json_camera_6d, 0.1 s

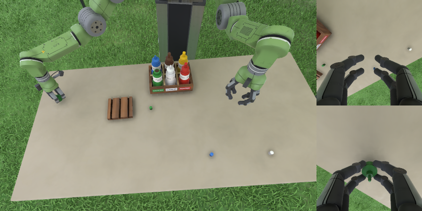R -545 -46 953, -4 56 83, 77 54 -34, 15, tips 19 -14 146, 18 16 146, -18 18 146, -18 -17 146. L 315 -36 698, -2 55 84, 79 52 -32, 24, tips 19 20 146, 18 -20 147, -18 -20 146, -18 20 147. Base. Camera 1595, -5 -47 -88
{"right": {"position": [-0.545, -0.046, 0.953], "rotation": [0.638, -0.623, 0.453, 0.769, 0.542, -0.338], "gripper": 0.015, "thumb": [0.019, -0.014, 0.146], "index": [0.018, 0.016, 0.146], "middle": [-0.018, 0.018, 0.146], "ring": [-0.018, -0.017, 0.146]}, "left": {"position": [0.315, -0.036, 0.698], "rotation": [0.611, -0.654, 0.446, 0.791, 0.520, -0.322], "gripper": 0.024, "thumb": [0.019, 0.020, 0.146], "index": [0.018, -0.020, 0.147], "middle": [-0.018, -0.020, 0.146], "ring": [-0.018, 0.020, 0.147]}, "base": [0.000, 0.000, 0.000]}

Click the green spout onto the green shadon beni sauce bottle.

{"right": {"position": [-0.545, -0.045, 0.953], "rotation": [0.638, -0.623, 0.452, 0.769, 0.543, -0.338], "gripper": 0.000, "thumb": [0.018, -0.007, 0.143], "index": [0.018, 0.007, 0.142], "middle": [-0.018, 0.007, 0.142], "ring": [-0.018, -0.008, 0.143]}, "left": {"position": [0.315, -0.036, 0.698], "rotation": [0.611, -0.654, 0.445, 0.791, 0.519, -0.323], "gripper": 0.024, "thumb": [0.019, 0.020, 0.146], "index": [0.018, -0.020, 0.147], "middle": [-0.018, -0.020, 0.146], "ring": [-0.018, 0.020, 0.147]}, "base": [0.003, 0.033, -0.107]}
